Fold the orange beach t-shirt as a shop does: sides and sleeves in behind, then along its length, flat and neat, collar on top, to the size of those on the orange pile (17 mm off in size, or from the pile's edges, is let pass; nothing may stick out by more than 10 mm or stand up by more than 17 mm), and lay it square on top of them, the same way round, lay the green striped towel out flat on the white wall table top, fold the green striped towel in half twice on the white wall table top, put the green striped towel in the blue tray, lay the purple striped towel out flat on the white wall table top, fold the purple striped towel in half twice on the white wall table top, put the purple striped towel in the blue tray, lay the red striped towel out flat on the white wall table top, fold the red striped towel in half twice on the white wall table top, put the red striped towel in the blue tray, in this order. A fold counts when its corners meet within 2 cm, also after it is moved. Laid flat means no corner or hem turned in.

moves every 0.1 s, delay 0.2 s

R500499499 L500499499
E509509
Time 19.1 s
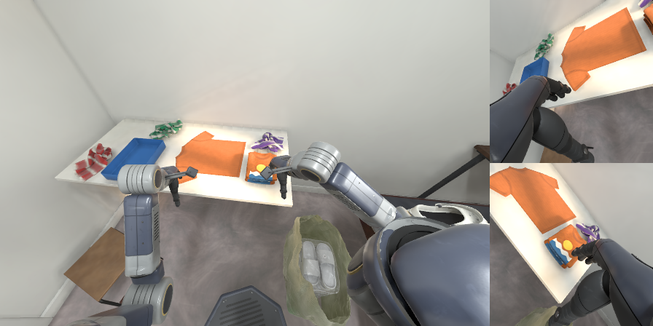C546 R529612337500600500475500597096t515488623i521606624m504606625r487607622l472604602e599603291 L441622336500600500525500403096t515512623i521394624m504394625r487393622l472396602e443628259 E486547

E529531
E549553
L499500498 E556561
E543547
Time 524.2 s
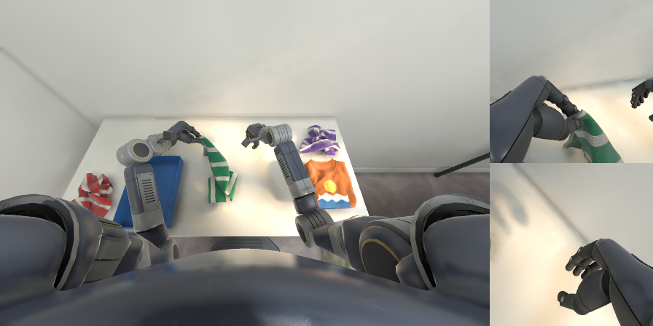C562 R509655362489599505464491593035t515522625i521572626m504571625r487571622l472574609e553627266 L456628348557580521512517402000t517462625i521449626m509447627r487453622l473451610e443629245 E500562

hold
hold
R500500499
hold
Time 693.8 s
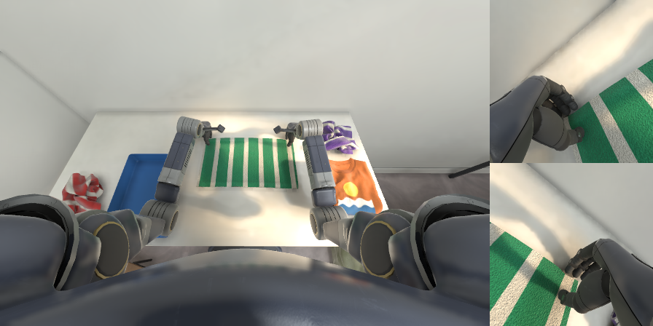C562 R554661369500600496505504600027t515526625i521566626m504568625r488568621l473570609e563626269 L457661371500600496502496400027t515475625i521433625m504433625r487432622l473430609e438625272 E500562

R500501497t500505500i500493500m500495500r500495500l500495500 L500501496t500495500i500505500m500505500r500505500l500505500
R500501496t500505500i500493500m500495500r500495500l500495500 L500501496t500495500i500505500m500505500r500505500l500505500
R500500496t500506500i500492499m500495500r500495500l500495500 L500501496t500494500i500505500m500506500r500505500l500505500
R500501497t500506500i500492498m500495500r500495500l500495500 L500501496t500494500i500505500m500506500r500505500l500505500
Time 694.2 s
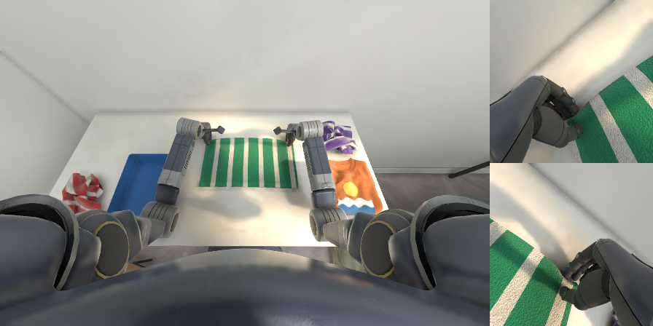C562 R554661368500600496505504600014t515531625i521557626m504561625r488562622l473564609e563626268 L457661370500600496502496400016t515470625i521439625m504439626r487438622l472437609e438625271 E500562

R500501497t500506500i500493498m500495500r500495500l500495500 L500501496t500494500i500506500m500506500r500505500l500505500
R500501496t500503499m500494500r500495500l500495500 L500501496t500493500i500506500m500506500r500505500l500505500
Rt500502499i500497499m500494500r500495500l500495500 Lt500493499i500507499m500507499r500505500l500505500
Rm500494499r500495500l500495500 Lt500492499m500505498r500506500l500506500
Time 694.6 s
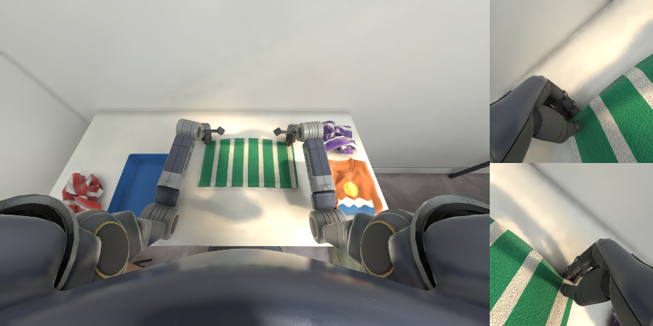C562 R554661367500600496505504600004t515535625i521553626m504555626r488555622l473557609e562627267 L457661368500600496502496400004t515465625i521445626m504446626r487445622l472444609e439626270 E500562

Rt500506499i499496499m500498499r500495500l500495500 Lt501486496i499508497m501505497r500505500
R500501498t501513496i499492497m501498498 Lt502478492i499511496m501508496
Rt502520494i498488496m501496497 Lt503473489i498515494m501510495
Rt502521493i499487495m501494497
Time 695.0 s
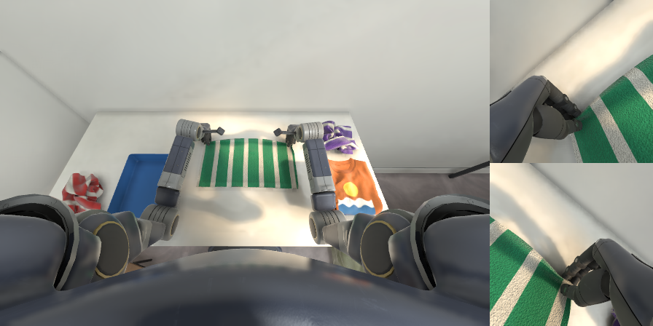C562 R554661366500600496505504600002t515535625i522553626m504551626r488549622l472551609e562627267 L457661368500600496502496400002t515464626i522447626m503447627r487451622l472450609e439626270 E500562

Ri499487495
hold
L499502499
R500500499 L499501499
R500497498501500500500 L499497498
R500492497 L499492496501500500500
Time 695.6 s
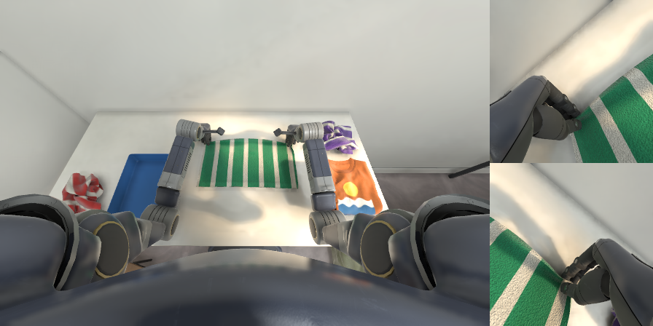C562 R554661366500600496505504600001t516536625i523552626m505552626r488547622l472549609e562627267 L457661368500600496501496400001t514463626i520448626m503447627r487453622l472451609e439626270 E500562

R500485495503500500500 L499486494503500500500
R500481492504500500500 L500482492504500500500
R500480488504500500500 L500480488505500500500
R499480485505500500500 L500480485505500500500
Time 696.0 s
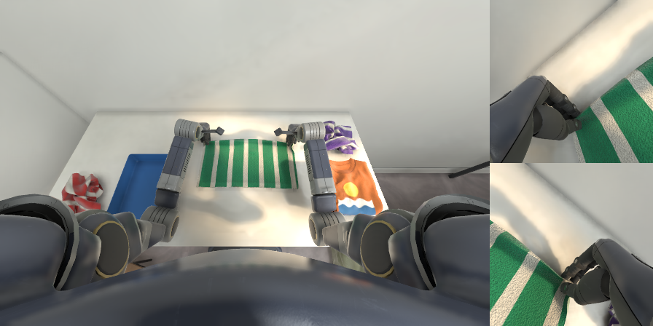C562 R554658364500600498505502600001t516537625i523552626m505552626r488547622l472549609e562627264 L457658366500600498501498400001t514463626i520448626m503447627r487453622l472451609e439626268 E500562

R499481482505500500500 L499481483505500500500
R499483480505500500500 L499483480505500500500t503474490
R500487479505500499500 L499487478504500500500
R500491478505500499500 L500490477504500500500
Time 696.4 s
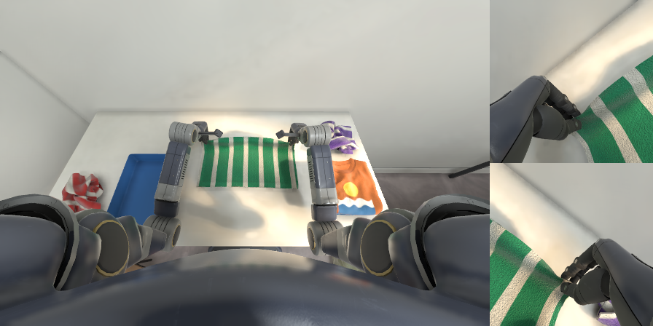C562 R554649359500600505505495600001t516537625i523552626m505553626r488547622l472549609e560629258 L457649361500600506502506400001t514463626i520448626m503447627r487453622l472451609e441628261 E500562

R499493476504500500500 L500493476504500500500
R499494475504500500500 L499494475504500500500
R499495475504500500500 L499496475505500500500
R499497475504500500500 L500498475505500500500
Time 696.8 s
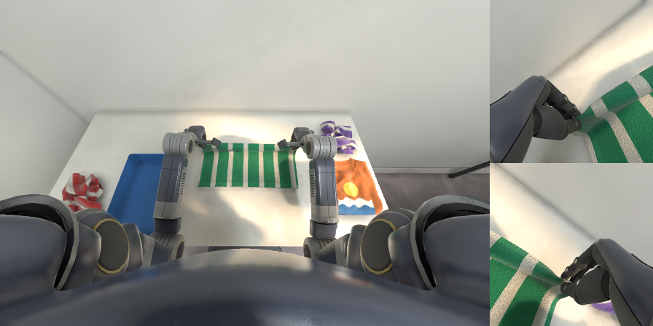C562 R554645350501599512505488599001t516537625i523552626m505553626r488547622l472549609e555630247 L457645352500599512502512401001t514463626i520447626m503447627r487453622l472451609e445629250 E500562

R499501475505500500500 L500501475505500500500
R499505475505500500500 L499505475505500501500
R499508475505500500500e478486461 L499508476505500500500e524487461
R499510476506500499500 L499510476505500500500
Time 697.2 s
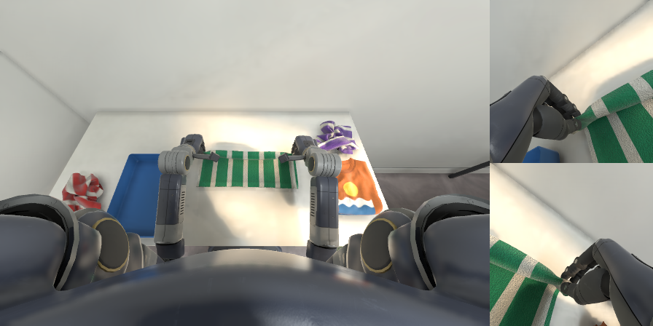C562 R553644339501598519506481598000t516537625i523552626m505552626r488547622l472549609e549628232 L456644342500598520502520402001t514463626i520447626m503447627r487453622l472451609e453628234 E500562

R499511477505500499500 L500511477505500500500
R499512478505500500500 L500512478505500500500
R499514479505500500500 L500513479505500500500
R499515480504500500500 L500515480505500500500
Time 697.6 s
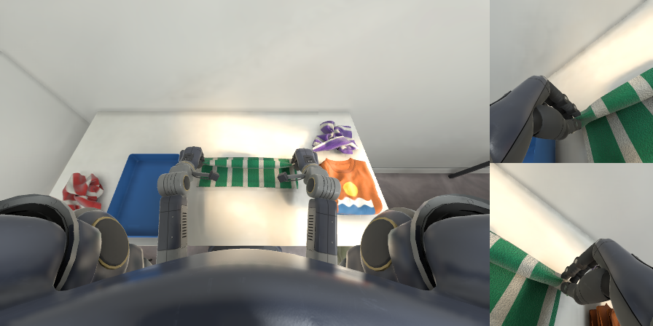C562 R553648330502596527505473596000t516537625i523552626m505552626r488547622l472549609e540621216 L456648332500596527502527404001t514463626i520447626m503447627r487453622l472451609e462622217 E500562

R500514482504500500500 L499515482504500500500
R500513484504500500500 L499513484504500500500
R499511488504500500500 L500510488503500500500
R500508492 L500507492502500500500
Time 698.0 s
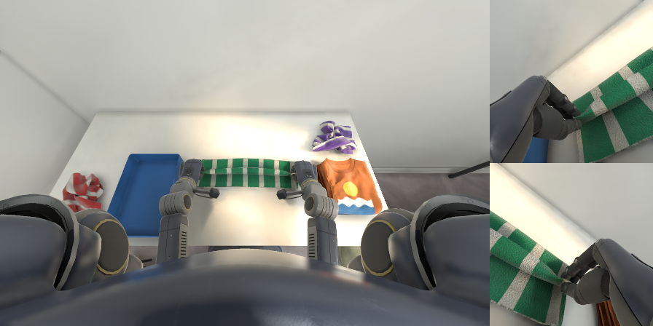C562 R553654322502594534505466594000t516537625i523552626m505552626r488547622l472549609e539613204 L456654324500594534502534406001t514463626i520447626m503447627r487453622l472451609e464614205 E500562

R500504496501500500500 L500504496
R500501499
hold
L500500500
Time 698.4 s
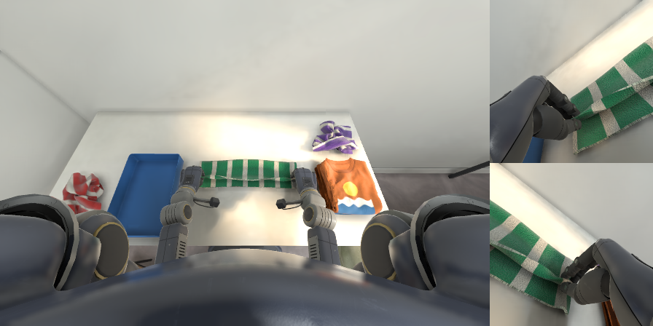C562 R553657318502593537505463593000t516537625i523552626m505552626r488547622l472549609e541610199 L456657320500593537502537407001t514463626i520447626m503447627r487453622l472451609e462611201 E500562

hold
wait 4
R500500498t501516494i498490496m500496497r499503500l499502500 L500500500501500500500t503478492i500512496m501507496r500498500l500497501
R500500497t500502498i498504500m499508499r499511501l497511502 Lt501495497i501497500m500494499r499489501l498488502
R500499497t499485499i499517500m499518500r499522502l498523501 L500499499t501514499i501482500m500483499r499477502l499477501
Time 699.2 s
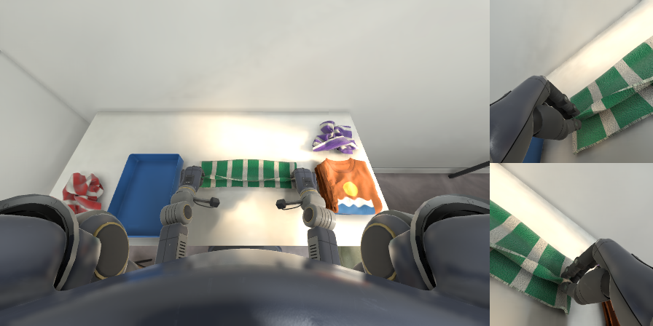C562 R553658318502593537505463593000t516537625i523553626m505552626r488547622l472549609e541610199 L456658320500593537502537407001t514463626i520447626m503447627r487453622l472451609e462611201 E500562

R500498498t500479500i499523499m500522500r500522500l500524500 L500498498t500521499i500478500m501480499r500478500l500477499
R500498497t500480501i499519499m500516500r501514499 L500498497t500521500i499482499m501484499r501486499
R500497496t500490500m500508499r501509499l501509499 L500498497t500511500i499490499m500491500r501491498l501491499
R500496495r501506499l502505499 L500497496t500503500i500496499m500496500r500494499l501495499
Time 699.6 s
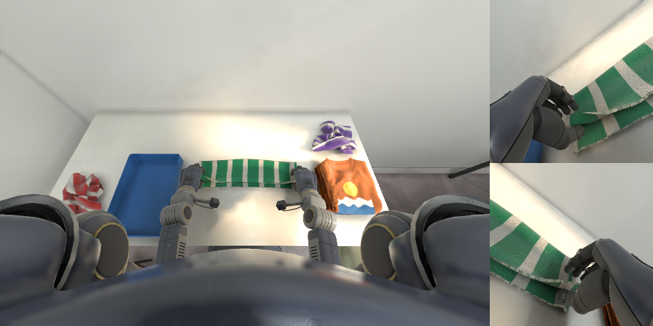C562 R553657317502593537505462593035t515522624i521572626m504572626r487570623l471573610e541609198 L456657320500593538502538407034t515478625i521429627m504428626r487430623l471427610e462610200 E500562

R500496495i500501500m500501500 L500496494
R500496493r500502500 L500495493r500498500l501499500
R500496492 L499495492
R500495491 L499495491
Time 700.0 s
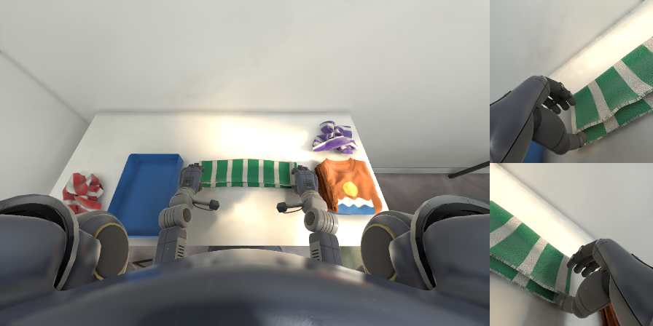C562 R553656315502593537505463593046t515516624i521577626m504577625r488577621l473580609e541607196 L456656318500593538502538407046t515484625i521423625m504423626r487423621l472421609e462609198 E500562

R500494490 L500494490
R500494489 L500494489
R500495488 L500495488
R500494487 L500494487
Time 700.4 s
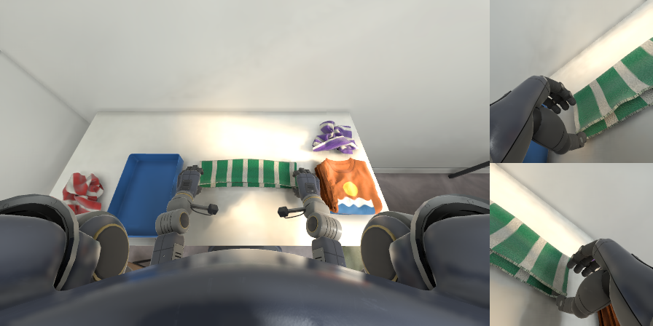C562 R553653311502593538505462593047t515516624i521577626m504577625r488578622l473580609e542603193 L456653314500593538502538407046t515484625i521423625m504422626r487422621l473420609e462605195 E500562

R500494487 L500494486
R500495487 L500495487
R500496489 L500496489
R500498494
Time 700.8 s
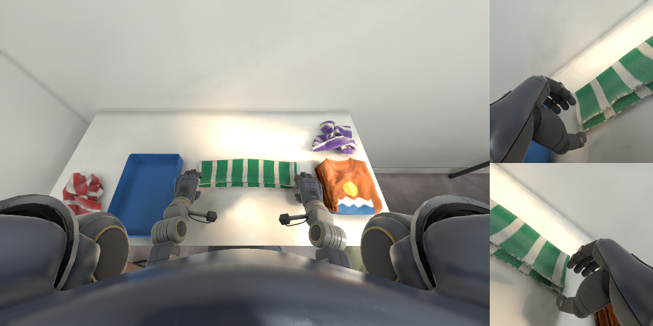C562 R553651305502593538505462593047t515516624i521577626m504577625r488578622l473580609e543597188 L456651308500593538502538407046t515484625i521423625m504422626r487422621l473420609e461600190 E500562

R500499498
L500500500
L500500500
hold
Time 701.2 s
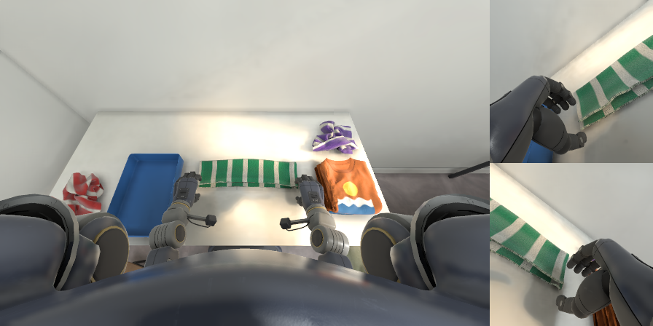C562 R553650303502593538505462593047t515516624i521577626m504577625r488578622l473580609e544593185 L456650306500593538502538407046t515484625i521423625m504422626r487422621l473420609e460596187 E500562

hold
R500501501
L500501501
hold
hold
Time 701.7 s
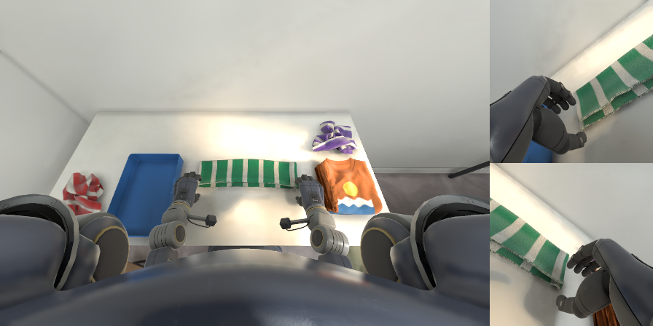C562 R553650303502593538505462593047t515516624i521577626m504577625r488578622l473580609e544594185 L456650306500593538502538407046t515484625i521423625m504422626r487422621l473420609e460596187 E500562

hold
R500495505 L502496502499502500500
R500490511499499500500 L503492505498505500500
R500486517497498500500 L505488508497509501500
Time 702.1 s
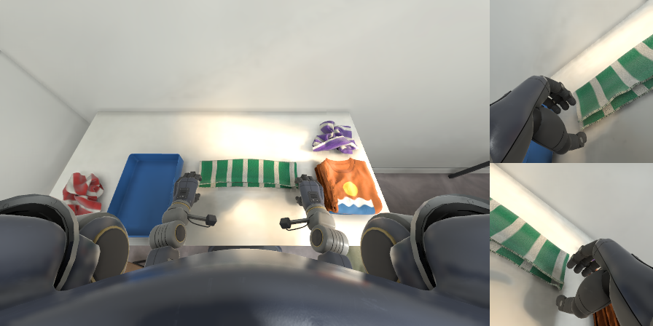C562 R553650303502593537505463593047t515516624i521577626m504577625r488578622l473580609e544594185 L456650306500593538501538407046t515484625i521423625m504422626r487422621l473420609e460597187 E500562

R501482522496498500500 L508485510496511501500
R502478526496498500500 L511483511495513501500e483523518
R503477527496498500500 L513482511495514500500e483527524
R504478526497498500500 L515484510495514501500
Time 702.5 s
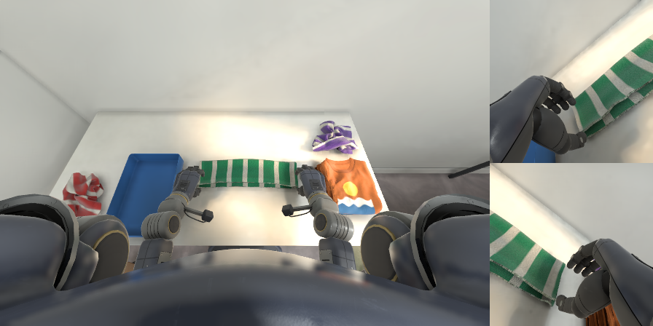C562 R553643311501594534503466594047t515516624i521577626m504577625r488578622l473580609e541602192 L459645309504595532488533406046t515484625i521423625m504422626r487422621l473420609e454602190 E500562

R504479524497499500500 L517486509495515501500
R504480522497499500500 L519489508495515501500
R504482520497499500500 L520492507496515502500
R507483519497500500500 L522494506497515502500
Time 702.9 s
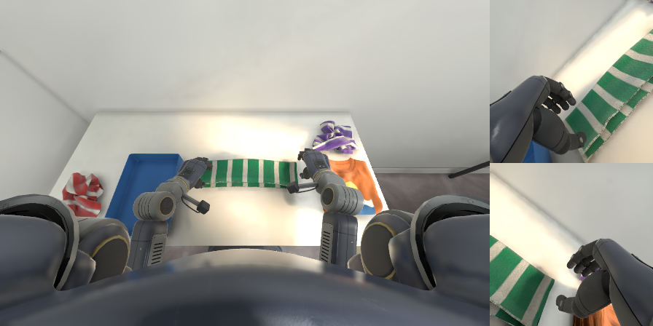C562 R555633322500596529501471596047t515516624i521577626m504577625r488578622l473580609e543617209 L466638313509597524467526409046t515484625i521423625m504422626r487422621l473420609e447614202 E500562

R510483519497500500500 L525494505497515502500
R512483518497500500500 L528494505497515502500
R514483517498500500500 L529495505497515502500
R516484516498500500500 L531495504497515501500
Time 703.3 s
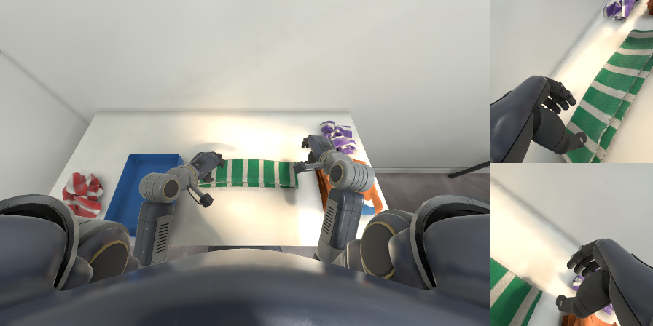C562 R558626330500597524500476597047t515516624i521577626m504577625r488578622l473580609e548627228 L476635316510598517446520418046t515484625i521423625m504422626r487422621l473420609e445623217 E500562

R517484515498500500500 L533496503497515502500
R518485515498500500500 L534496503498515502500
R519486514498500500500 L535496503498515502500
R520487512 L535497503498515502500
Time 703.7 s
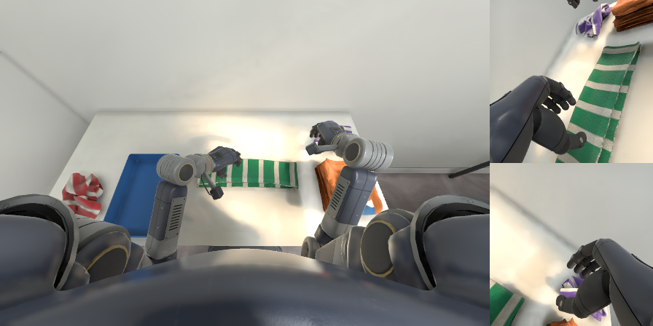C562 R565619338500598521500479598047t515516624i521577626m504577625r488578622l473580609e554630247 L490633317510599510428514432046t515484625i521423625m504422626r487422621l473420609e445628233 E500562

R521488512499500500500 L536497503498515502500
R520489511498500500500 L536498503498515503500
R520490510 L536499504499515503500
R521491510499500500500 L537501504499516503500
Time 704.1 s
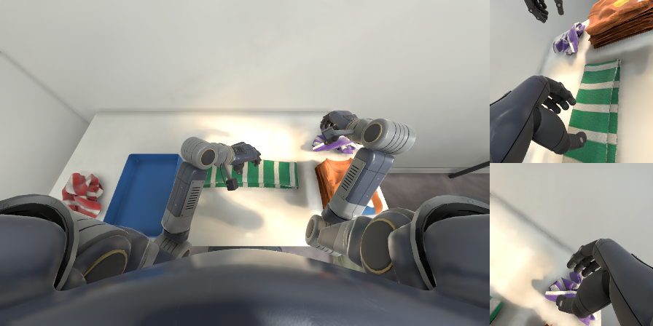C562 R574614343500598518500482598047t515516624i521577626m504577625r488578622l473580609e559628262 L506632319508600505414509450046t515484625i521423625m504422626r487422621l473420609e449630250 E500562

R523491510499500500500 L539504503498517504500
R525492510499500500500e517491518 L542507504498517505500
R527493509499500499500 L544510504499517505500
R527493508499500499500 L543513503500516505500
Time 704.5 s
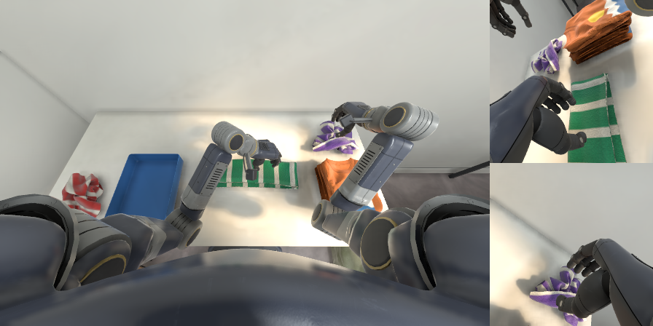C562 R584610348499599516500484599047t515516624i521577626m504577625r488578622l473580609e565625272 L523634321502600500404502473046t515484625i521423625m504422626r487422621l473420609e455627266 E500562

R526493507499501500500 L541516503500515505500
R523495505 L537518502500513504500
R519497503 L533520501500510502500
R514498501 L526523500501506501500
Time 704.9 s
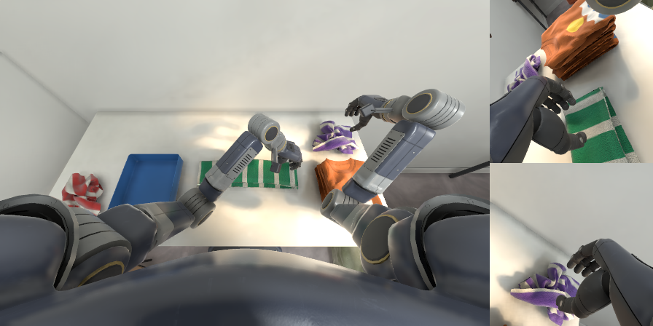C562 R595608352500599514501486599047t515516624i521577626m504577625r488578622l473580609e572621278 L541640322493600500400493497046t515484625i521423625m504422626r487422621l473420609e464621279 E500562

R509498499 L519525499501504500500
R505498498 L513523499
R502499499 L508518499
L503510499
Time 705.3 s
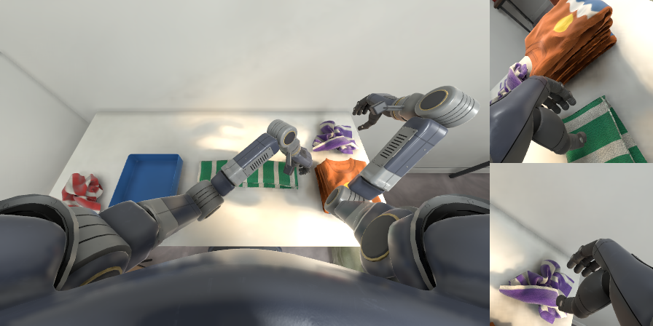C562 R601607353500599514501486599047t515516624i521577626m504577625r488578622l473580609e575619280 L552650323490600500401490506046t515484625i521423625m504422626r487422621l473420609e471617283 E500562

R500499499 L500503499500500500500
hold
hold
hold
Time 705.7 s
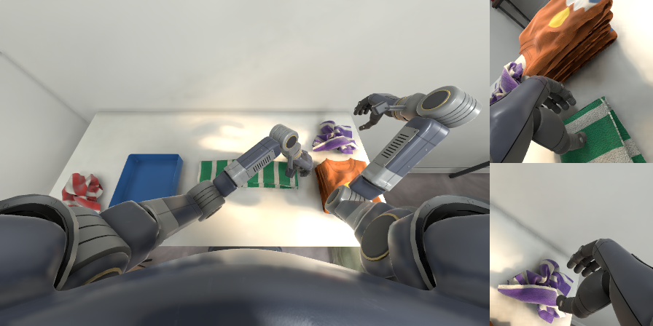C562 R602607353500599514501486599047t515516624i521577626m504577625r488578622l473580609e575619280 L554654323490600500401490506046t515484625i521423625m504422626r487422621l473420609e472616283 E500562

hold
R498499498 L498499499
R497498498
hold
L499499499
hold
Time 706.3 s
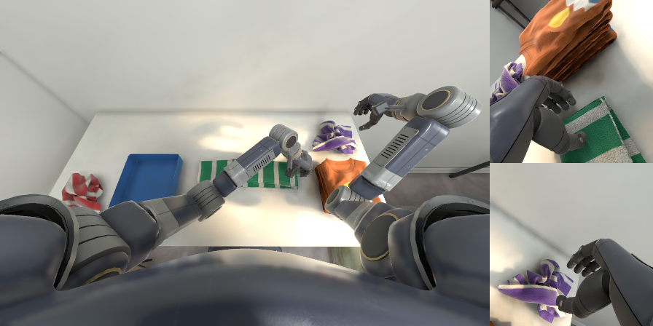C562 R602607352500599514501486599047t515516624i521577626m504577625r488578622l473580609e575619280 L553654323490600500401490506046t515484625i521423625m504422626r487422621l473420609e472616283 E500562

hold
L499501499
L499504499
L500507498500499500500
L500509498
L500510499
L500509499501499500500
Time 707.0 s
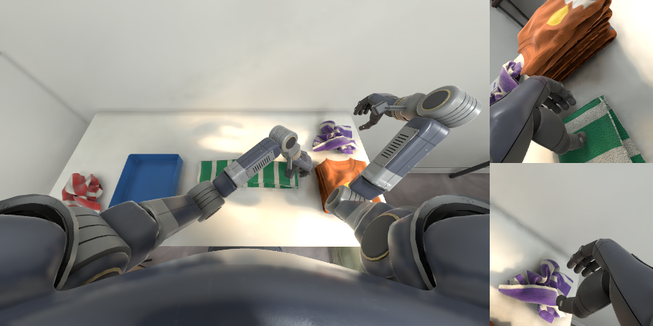C562 R602607352500599514501486599047t515516624i521577626m504577625r488578622l473580609e575619280 L553656323490600500401490505046t515484625i521423625m504422626r487422621l473420609e471617283 E500562

L500507499
L500505499500499499500
hold
hold
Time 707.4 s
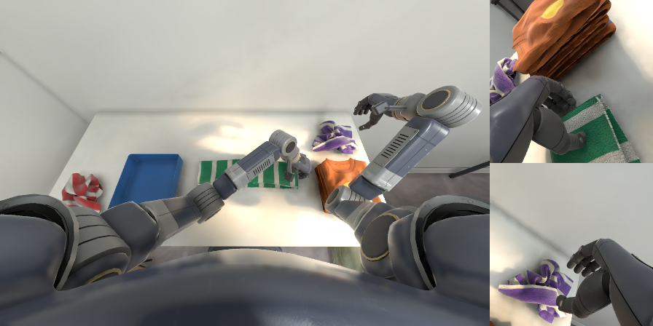C562 R602607352500599514501486599047t515516624i521577626m504577625r488578622l473580609e575619280 L554660323490599501401490504046t515484625i521423625m504422626r487422621l473420609e471617282 E500562

L498500500t500495500i500504500m500505500r500504500l500503500
L496500500t500494500i500505500r500505500l500504500
L496500499i500505500m500505500r500505500l500504500
L496500499t500495500i500505500m500505500r500505500l500504500
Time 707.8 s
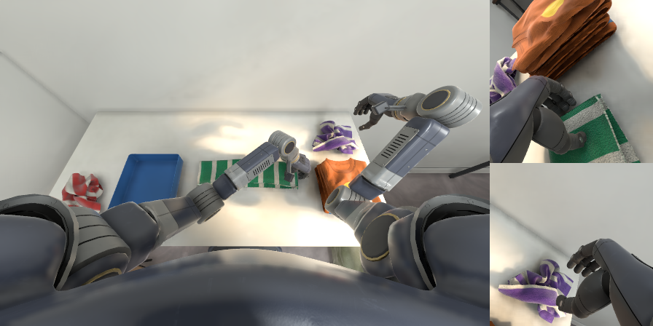C562 R602607352500599514501486599047t515516624i521577626m504577625r488578622l473580609e575619280 L554661323491600500401491504042t515482625i521425625m504425626r487425621l473422609e471617282 E500562

L496500499t500495500i500505500m500505500r500505500l500504500
L496500499t500495500i500505500m500506500r500505500l500504500
L496500499t500494500i500505500m500506500r500505500l500505500
L496501499t500494500i500505500m500506500r500505500l500505500
